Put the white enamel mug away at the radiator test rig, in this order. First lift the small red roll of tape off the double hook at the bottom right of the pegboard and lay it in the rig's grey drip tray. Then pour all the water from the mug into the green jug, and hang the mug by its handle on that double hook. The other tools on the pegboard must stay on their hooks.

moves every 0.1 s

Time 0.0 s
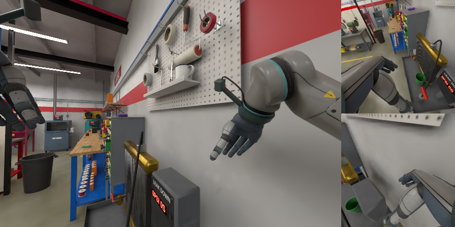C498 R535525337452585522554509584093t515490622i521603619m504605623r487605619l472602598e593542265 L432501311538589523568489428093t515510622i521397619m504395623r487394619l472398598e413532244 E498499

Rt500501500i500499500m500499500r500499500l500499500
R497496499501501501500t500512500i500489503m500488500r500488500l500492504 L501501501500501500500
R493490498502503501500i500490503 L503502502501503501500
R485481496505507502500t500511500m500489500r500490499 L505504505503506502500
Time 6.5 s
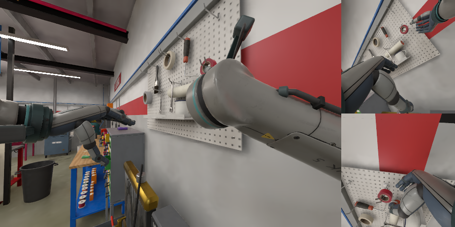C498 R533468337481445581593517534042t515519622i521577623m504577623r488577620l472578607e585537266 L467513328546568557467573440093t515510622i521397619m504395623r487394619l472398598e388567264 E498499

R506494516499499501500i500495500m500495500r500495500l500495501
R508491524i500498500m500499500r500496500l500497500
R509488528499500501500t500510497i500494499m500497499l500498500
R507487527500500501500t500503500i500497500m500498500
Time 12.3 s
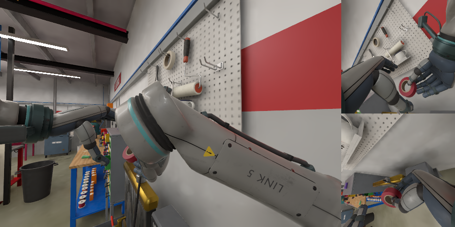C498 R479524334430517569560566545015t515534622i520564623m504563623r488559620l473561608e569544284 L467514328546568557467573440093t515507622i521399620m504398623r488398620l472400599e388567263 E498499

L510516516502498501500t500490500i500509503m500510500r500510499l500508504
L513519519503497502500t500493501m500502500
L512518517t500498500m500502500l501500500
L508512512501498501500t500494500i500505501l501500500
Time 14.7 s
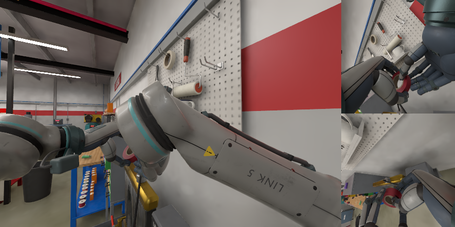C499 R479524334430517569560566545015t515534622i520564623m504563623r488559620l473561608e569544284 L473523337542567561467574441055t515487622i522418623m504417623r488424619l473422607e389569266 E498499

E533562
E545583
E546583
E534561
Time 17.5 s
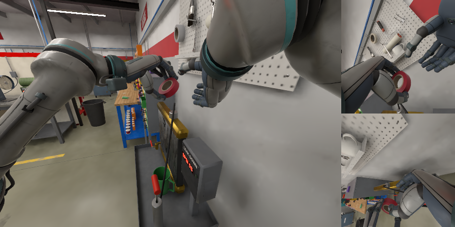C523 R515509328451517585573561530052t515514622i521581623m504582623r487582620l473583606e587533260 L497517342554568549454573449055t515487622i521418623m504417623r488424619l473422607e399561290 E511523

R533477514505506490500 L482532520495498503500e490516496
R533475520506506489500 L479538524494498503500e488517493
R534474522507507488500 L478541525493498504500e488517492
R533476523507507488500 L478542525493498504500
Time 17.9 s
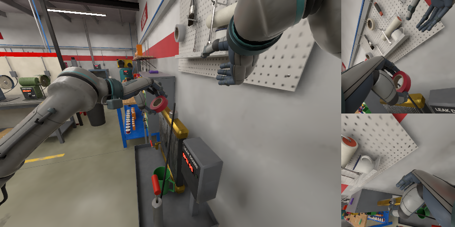C523 R530498336462517591585545528052t515514622i521581623m504582623r487582620l473583606e588531255 L488534352549575544453565441055t515487622i521418623m504417623r488424619l473422607e394569287 E511523

R531477524508507488500 L479542525493497504500
R529478525508507487500 L479543525493497505500
R527479526507507487500 L479543524494497505500
R528479527507507487500 L479545522494497505500
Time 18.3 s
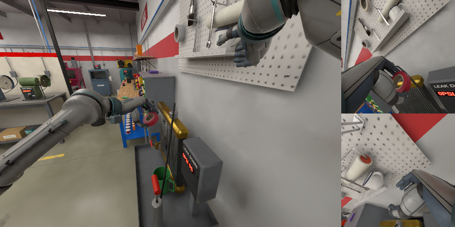C523 R543488348474513596594524522052t515514622i521581623m504582623r487582620l473583606e586529255 L478553362542582539451556433055t515487622i521418623m504417623r488424619l473422607e390574283 E511523

R528480527507507487500 L480545520493497505500
R527480526507507488500 L481547519493497506500
R526481525507507489500 L482548519494496506500e497510497
R520485520506506491500 L482547518494496505500t501485497i498509499e497511497
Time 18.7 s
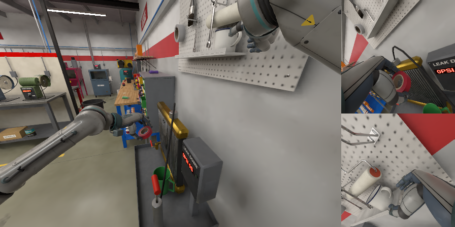C523 R555480359485508599599505514052t515514622i521581623m504582623r487582620l473583606e583529258 L470574370533589532451545425055t515487622i521418623m504417623r488424619l473422607e388578280 E511523

R513490514504504493500 L482546518494496505500e498509498
R507495507 L482547518494496506500
R503498502 L482547517494497506500t500487498m501507499
R501500500501500500500 L483547517494497506500
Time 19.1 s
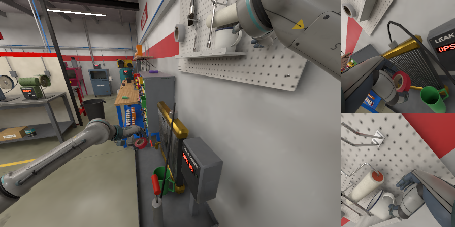C523 R558477362488506599599500512052t515514622i521581623m504582623r487582620l473583606e582530260 L462594378524594525451534419055t516487622i520417623m504417623r488424619l473422607e388581280 E511523

L483548518493496506500t499488498i500509500m501506499
L483548518494496506500i500508500
L484548518494496506500t499489498
Re500500501 L489548516494496505500e508510512
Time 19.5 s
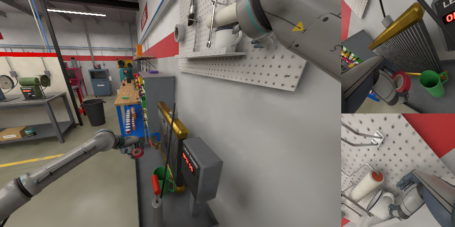C523 R558477362488505599599500512052t515514622i521581623m504582623r487582620l473583606e582530260 L454616385514598516454521414055t515487622i521417623m505417623r488424619l473422607e390583284 E511523

L494550515494496505500e510512514
R500500500 L500552513495496506500e512512515
L504553512495495506500
L506552511495495506500
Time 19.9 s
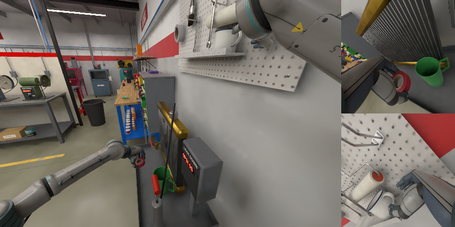C523 R558478362488505599599500512052t515514622i521581623m504582623r487582620l473583606e582530260 L454639390505600508458510410055t515487622i521417623m505417623r488424619l473422607e395589290 E511523

L506552510495495506500
L506552510496496505500
L506551510497496503500e520517516
L506550509498497502500e519520512
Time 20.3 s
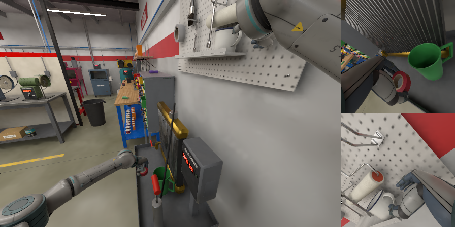C523 R558478362488505599599500512052t515514622i521581623m504582623r487582620l473583606e582530260 L456661394499600502463501407055t515487622i521417623m505417623r488424619l473422607e404594298 E511523

L505549509499497501500e520520511
L505549509e522520511
L505549509501498500500e523521510
L505544508501498500500e523520508
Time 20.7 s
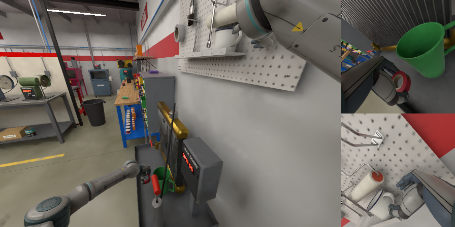C523 R558477362488505599599500512052t515514622i521581623m504582623r487582620l473583606e582530260 L458683398498600501466500406055t515487622i521417623m505417623r488424619l473422607e413603303 E511523

L504539507e523519507
L503531505501499500500e520516505
L502525504
L502519503500499500500
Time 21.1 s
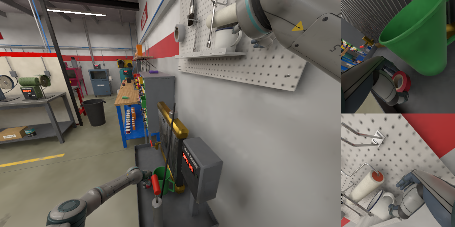C523 R558477362488505599599500512052t515514622i521581623m504582623r487582620l473583606e582530260 L460696400498600501468501405055t515487622i521417623m505417623r488424619l473422607e423610305 E511523

L502517502500499500500
L501513502
R500500500 L501509502
L500505501
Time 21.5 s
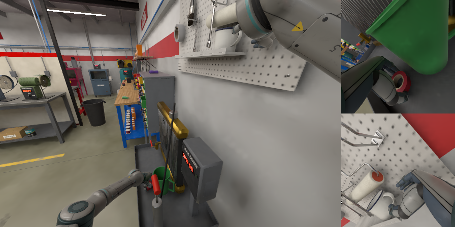C523 R558478362488505599599500512052t515514622i521581623m504582623r487582620l473583606e582530260 L460700401498600501468501405055t515487622i521417623m505417623r488424619l473422607e428613305 E511523

L500502500
hold
hold
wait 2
R501500506t500505500i500495500m500495500r500495500l500495501 Lt499492499i500505500m500504499
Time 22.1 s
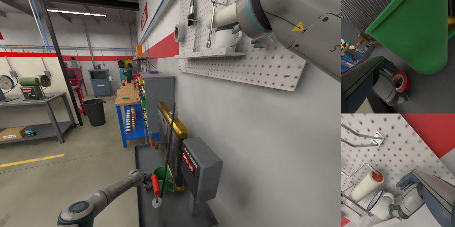C523 R558477362488505599599500512052t515515622i521581623m504581623r487581620l473583606e582530260 L460700401498600502468501405055t515487622i521417623m505417623r488424619l473422607e428613306 E511523

R502500512 Lt500498500i500501500m500501500
R502501518i500495500m500495500r500495500 Lt500502500i500498500m500499500r500498500l500498500
R502501521i500495500m500495500r500495500l500497501 Lt500503500i500496500m500496500r500496500l500496499
R500501520m500495500l500496501 Lt500507500i500494500m500493500r500491500l500491498
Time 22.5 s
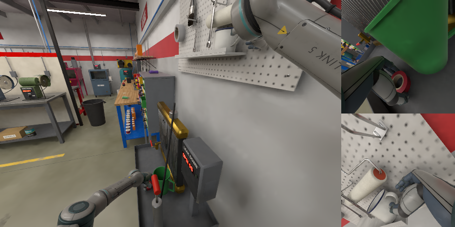C523 R559477369488505599599500512040t515519622i521574623m504574623r488574620l473577607e578531264 L460701401498600502468501405061t515490622i521414623m505414623r488421619l473419607e428613305 E511523

R498500517t500501500m500497500 Lt500512499i500491499m500490500r500486500l500490497
R497500513i501500500m500499500 Lt500511499m499494500r500488500l500492497
R498500509t500505499i500497500m500499500 Lt500504499i500497499r500492500l499493498
R499500505t500503500i500499500m499500500 Lt500499500
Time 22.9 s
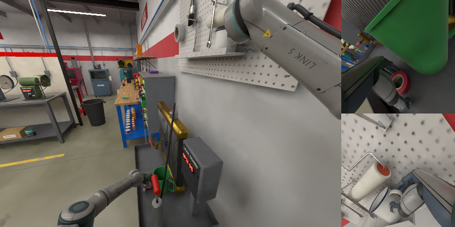C523 R558478375488505599599500512035t515522622i521571623m504572623r488573620l473574608e573532267 L460701401498600501468501405078t515500622i521407622m504407623r488407619l472408603e428613305 E511523

Rt500505500i500497500m500499500 Lt500498500
Rt500500501i500501500m500501500 Lt500498500
hold
Rt500505500i500495500m500495500r500494500l500496500 L500498500
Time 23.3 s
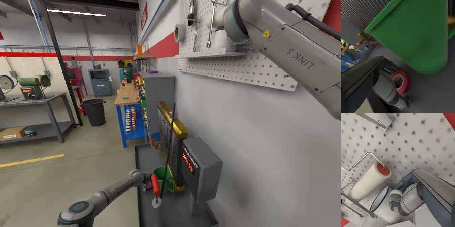C523 R558477375488505599599500512034t515523622i521571623m504572623r488573620l473574608e573532268 L460701401498600501468501405076t515498622i521407621m504407623r488407619l472407603e428613305 E511523

Ri500495500m500495500 L499492499
Rt500506500i500495500m500495500r500494500l500496500 L498484498499500500500
Rt500505500i500495500m500495500r500494500l500495500 L498472495498501500500
Rt500504500i500495500m500495500r500494500l500495500 L497460494498502500500e473481495
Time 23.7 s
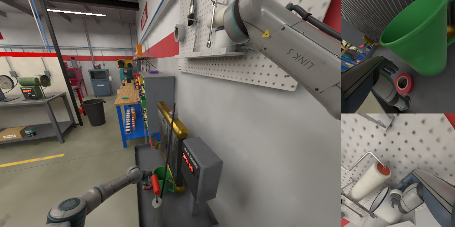C523 R558478375488505599599500512019t515531622i521564623m504565623r488564620l473568608e573532267 L459692400498600500467499405076t515498622i521407621m504407623r488407619l472407603e423609305 E511523

Rt500505500i500495499m500495500r500494500l500495500 L495454492e471480493
Rt500505500i500495499m500495500r500494500l500495500 L495451492499502500500e473479492
Rt500504500m500495500r500494500l500495500 L496450492499502499500e476479491
Rt500504500i500499500m500495500r500494500l500495500 L496451491498502499500
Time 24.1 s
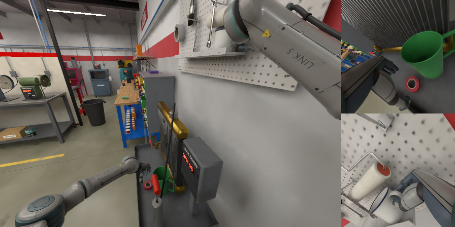C523 R558477375488505599599500512007t515536622i521559622m504558623r487557620l473561608e573532268 L458670396499600499465499406076t515498622i521407621m504407623r488407619l472407603e411600302 E511523

Rt500505500m500495500r500494500l500495500 L497451491498502498500i500500501
Rt500505500i500498500m500495500l500494499 L498451491498502496500
R498499498500502500500t500500499i500496499m500495500r500499499l500495499 L500451491496501493500e486487490
R496499495500505500500i500496499 L501451491495501492500
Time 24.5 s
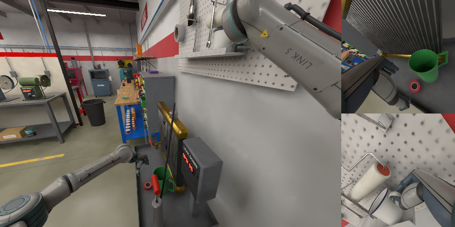C523 R558477374490505599600500510001t515538622i521556621m504552623r487555620l473554607e572531267 L457649392506600495463498407076t515498622i521407622m504407623r488407619l472407603e403592298 E511523

R492499491501508500500i500496499 L502452491495501491500
R491498488501510500500l500501500 L503450491495501489500
R492498486501509500500t500502500i500501501l500498500 L503452490494501489500
R494498484501508500500t501508498i500499500m500498499l500496499 L504452490494501489500e497492497
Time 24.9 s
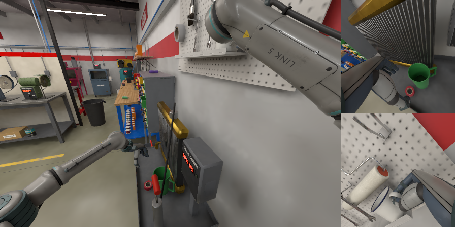C523 R555477369503504600600500497001t515536622i521555621m504551623r487555620l473553607e568529266 L459628387521597487461496408076t515498622i521407622m504407623r488407619l472407603e400586295 E511523

R497500485500506500500t502514495i500496499m500496498r501498499 L504454491495501489500
R499499485500505500500t502515494i500493498m500496498r501497499 L503458492495501490500
R499499488r501496498 L502467494496500493500
R498498492500502500500t501513495i499493498m501496499 L501479495497500495500
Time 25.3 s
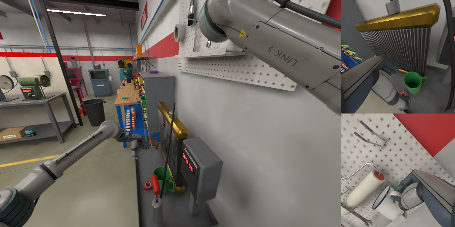C523 R555477364510503599600500490000t515540621i521554621m504549622r488556620l473550606e567526263 L461612384533593481460496408076t515498622i521407622m504407623r488407619l472407603e399583294 E511523

R499499496m501497499 L501490497
Rm500498499
hold
hold
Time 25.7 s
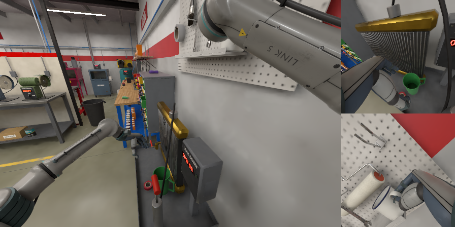C523 R555477363511504599599499489000t515540621i521553621m504548622r488556619l473550606e567526262 L461610384534592481460496408076t515498622i521407622m504407623r488407619l472407603e399582294 E511523

Rt501507498i500497499m500499500r500498499 L500493498499500498500t500512500i500489497m500488500r500488500l500493496
Rt501500500i500501500m501500500r500501500 L501483496497501495500r500489500
Rt500498500i500502501m501502500r500502500l500502501 L502470494496501491500l500493497
Rt500496500i500504501m500505501r500504500l500504501 L504460492494501487500r500497500e502496502
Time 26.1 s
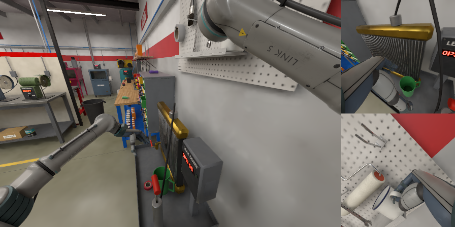C523 R555477363511504599599499489000t515537622i521555621m505549622r487558619l473552606e567526262 L463601382543587476459495409093t515509622i521397619m504395623r487396619l472399599e399581294 E511523

Rt500490500i500510502m500511500r500509500l499515501e501502503 L506455490493501485500e503496503
R500500500t500476499i500525501m500523500r500519500l499523501 L507453490492501484500
Rt500469500i500526501m500533501r500525500l499528498 L507452490492501484500
R500500501t500466500i500533497m500535501r500530501l499531493 L507453490492501484500
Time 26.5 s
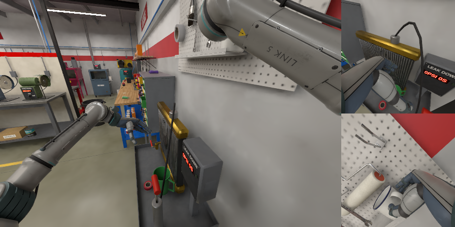C523 R555477363511504599599500489045t515515622i521578624m505573623r487577620l472575608e567526263 L466583378559573467457495410093t515509622i521396619m504395623r487394619l472398598e400578295 E511523

R500501503501501500500t500478500m500525501r500523500l500520494 L507452489492501483500
R499501506503503499500i500514497m500517499l501512496 L507453489492501483500e504494504
R498502511504506497500r500508499l501505498 L507453490492501483500e505495505
R498502514504507496500r500504499l501504498 L507455491492501483500e504496503
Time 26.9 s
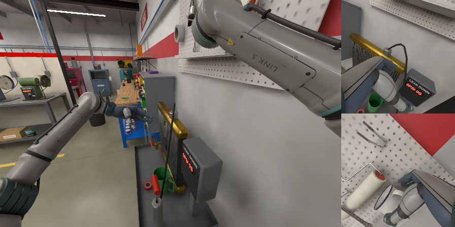C523 R555477367517499599599497483092t515494622i521601620m504602623r487602620l472597601e564527265 L470558372576549458454496411093t515509622i521396619m504395623r487394620l472398598e402575297 E511523

R498503515505508496500l500503498 L507454490492501483500e504495504
R498502514505507496500 L508454489492502483500
R499501512504505497500 L508454488492502483500
R500500511502503499500 L508454488493501483500
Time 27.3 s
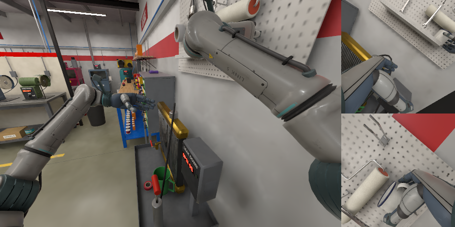C523 R554477372524492597597494475093t515493622i521601620m504602623r487602619l472600600e556530270 L473540368584526452451497413093t515509622i521396619m504395623r487394620l472398598e404573297 E511523

R501500510501502500500 L509456488493501484500
R501500510 L508461489493501485500
R501500508 L506470493495501489500e503501502
R501500506 L503480496497500493500
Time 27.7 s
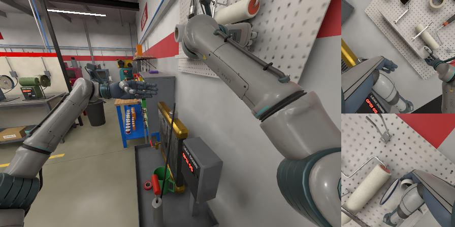C523 R555477376526492596596494473093t515493622i521601620m504602623r487602619l472600599e549534274 L477521363586503449449500414093t515509622i521396619m504395623r487394620l472398598e404571298 E511523

L502491498498500496500
hold
hold
hold
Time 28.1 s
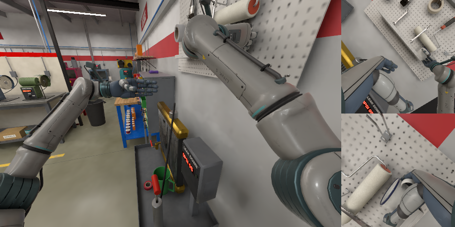C523 R555477376526491596596494473093t515493622i521601620m504602623r487602619l472600599e547534275 L477519363586500449449500414093t515509622i521396619m504395623r487394620l472398598e404572298 E511523

Rt500505500i500496501m500496500r500494500l500497502
hold
Rt500504500i501500500m500496500r500495500l500496502 L500500500
Rt500505500i500503499m500496500r500495500l500496502
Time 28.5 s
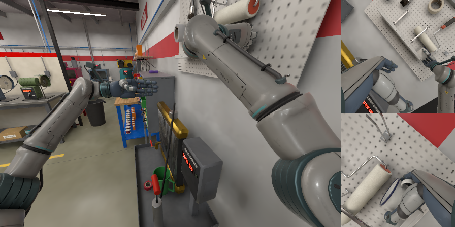C523 R555477376526491596596494473085t515498622i521599620m504598623r487596619l472596601e547534274 L477520362586500449449500414093t515509622i521396619m504395623r487394620l472398598e404572298 E511523

Ri500504499m500496500r500494500
Rt500504500i500503499m500496500r500499500l500497502
Rt500504500m500501500l500496502
Rr500501500l500496502
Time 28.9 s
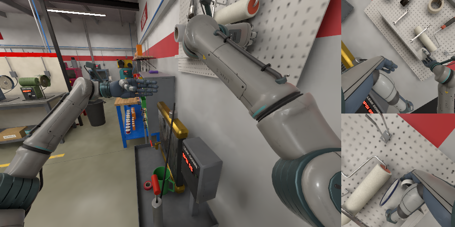C523 R555477376526491596596494473082t515503622i521603619m504597623r487595619l472591604e547534274 L477520362586500449449500414093t515509622i521396619m504395623r487394620l472398598e404572298 E511523

Rt500503500l500496502
Rt500503500l501500500
Rt500503500i500498501m500499500l500505498
Rt500517499i500491502m500495500
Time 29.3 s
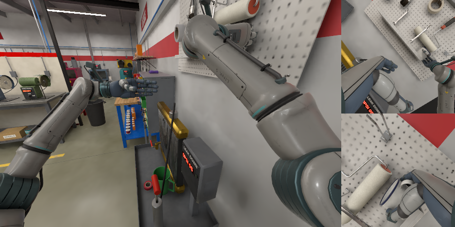C523 R555477376526491596596494473080t515505622i521602620m504597623r487596619l472593603e547534274 L477520362586500449449500414093t515509622i521396619m504395623r487394620l472398598e404572298 E511523

Rt501529496i500485503m500491500r500498501
Rt502532495i499485503m500489500r501496501
Rt502532494i499483503m500483499r501492501l500498501
R502498499t502534493i499481503l500498501
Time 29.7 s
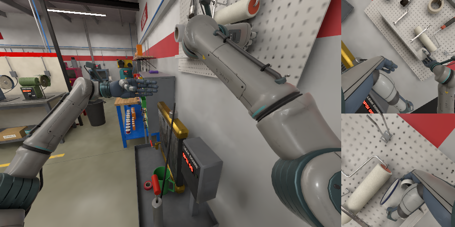C523 R555477376526491596596494473075t516507622i521598621m504596623r487596619l472594602e547534274 L477520362586500449449500414093t515509622i521396619m504395623r487394620l472398598e404572298 E511523

R503496499t502535492
R503495498l500498501
R501495497
hold
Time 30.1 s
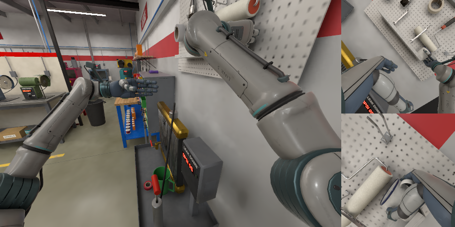C523 R556475376526492596596494473074t516507622i520597621m504596623r487595619l472592603e546534274 L477520362586500449449500414093t515509622i521396619m504395623r487394620l472398598e404572298 E511523

R500498499
Rt501536492i500483503l500498501
hold
hold
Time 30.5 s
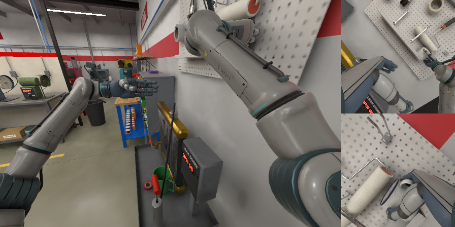C523 R556475376526492596596494473074t515507622i520597621m504595623r487595619l472590604e546534274 L477520362586500449449500414093t515509622i521396619m504395623r487394620l472398598e404572298 E511523

R500499496
R502498491
R506498485500499500500
R507499481
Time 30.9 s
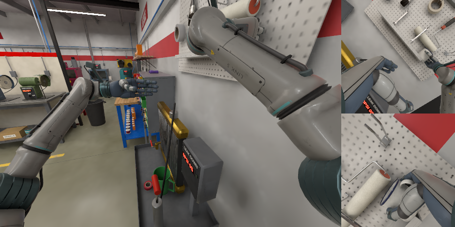C523 R557475371525491596596494474074t515507622i520597621m504595623r487595619l472590604e554531271 L477520363586500449449500414093t515509622i521396619m504395623r487394620l472398598e404572298 E511523

R508499475500499500500
R505498472500498500500
R499497470500496500500
R491497470500495500500
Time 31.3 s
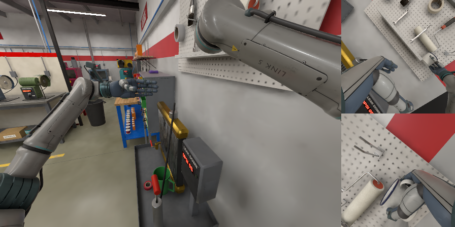C523 R558474360521491597597494478074t515507622i520597621m504595623r487595619l472590604e567526262 L477520363586500449449500414093t515509622i521396619m504395623r487394620l472398598e404572298 E511523

R481497472500493500500
R472498476500490500500
R466501482500488500500e509498492
R463505487499487500500e508501497
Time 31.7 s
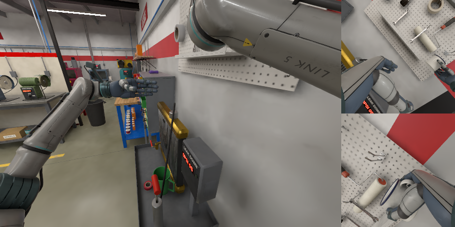C523 R545475350506491599600494493074t515507622i520597621m504595623r487595619l472590604e573523255 L477520362586500449449500414093t515509622i521396619m504395623r487394620l472398598e404572298 E511523

R463512492499486500500e509503500
R465519495500485500500i501485503r500494501e513506502
R468526497500484500500e516510505
R470529499500483500500
